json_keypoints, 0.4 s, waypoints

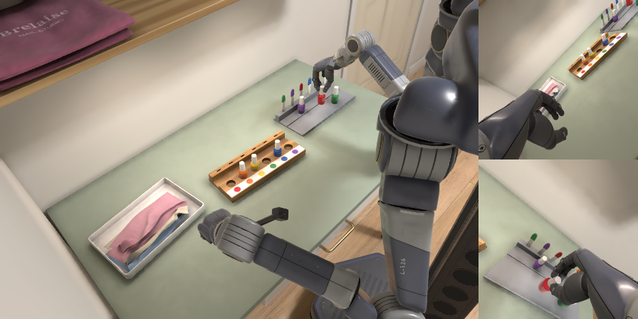R 456 -371 130, 0 -1 -100, 96 -28 0, 8, tips 15 35 124, 24 58 126, 6 57 125, -10 42 56, -22 42 51. L 393 348 158, 8 -4 -100, -86 50 -9, 21, tips 15 -28 124, 23 -65 125, 6 -65 125, -10 -40 66, -21 -39 59. Base. Camera 64 702 895, 43 -57 -70, -84 -53 -8
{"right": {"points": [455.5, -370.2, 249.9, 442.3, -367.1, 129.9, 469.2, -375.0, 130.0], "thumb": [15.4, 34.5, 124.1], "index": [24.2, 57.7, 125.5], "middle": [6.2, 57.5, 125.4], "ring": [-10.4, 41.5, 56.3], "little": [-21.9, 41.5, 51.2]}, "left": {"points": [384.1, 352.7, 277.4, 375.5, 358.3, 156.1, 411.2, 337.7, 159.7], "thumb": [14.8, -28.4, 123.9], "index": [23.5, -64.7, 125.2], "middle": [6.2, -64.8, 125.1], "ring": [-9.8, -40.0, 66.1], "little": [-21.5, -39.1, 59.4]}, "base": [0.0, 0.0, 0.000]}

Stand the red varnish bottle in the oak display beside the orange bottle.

{"right": {"points": [470.4, -303.4, 263.1, 460.9, -301.0, 143.1, 480.4, -305.5, 143.1], "thumb": [17.2, 48.6, 119.2], "index": [22.3, 49.6, 122.5], "middle": [5.9, 51.2, 122.5], "ring": [-10.3, 43.5, 55.4], "little": [-21.1, 40.7, 51.7]}, "left": {"points": [384.2, 352.9, 277.4, 375.5, 358.4, 156.0, 411.3, 337.8, 159.6], "thumb": [14.6, -28.4, 124.3], "index": [23.6, -65.5, 125.1], "middle": [6.2, -65.4, 125.0], "ring": [-9.8, -39.9, 66.2], "little": [-20.9, -39.4, 58.7]}}
